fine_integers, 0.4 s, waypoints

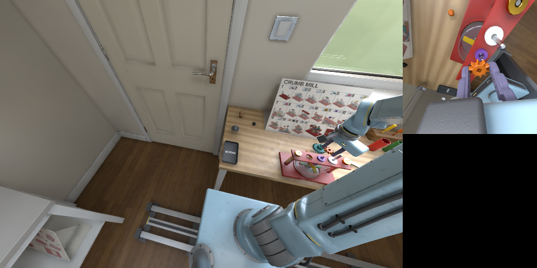R 415 -241 179, 0 0 -100, -78 -63 0, 32. Base. Camera 11 201 660, 58 14 -80, 23 -97 0
41511,-24097,17850,28328,-13525,60,3187,0,0,0

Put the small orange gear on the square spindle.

41075,-24981,16870,28089,-14029,64,0,0,-1,0
